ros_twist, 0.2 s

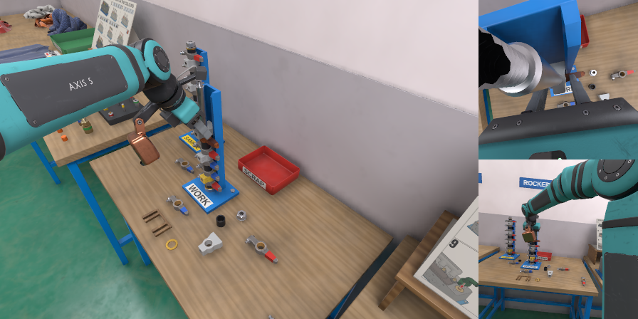R 649 447 241, 49 5 -87, 10 -99 0, 43. Base. Camera 406 -83 633, 43 63 -65, 82 -57 0

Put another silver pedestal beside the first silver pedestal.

twist: {linear: {x: 0.008, y: 0.000, z: -0.008}, angular: {x: 0.00, y: 0.00, z: 0.00}}
gripper: {position: 0.043}
cmd_vel: {linear: {x: 0.000, y: 0.000}, angular: {z: 0.00}}
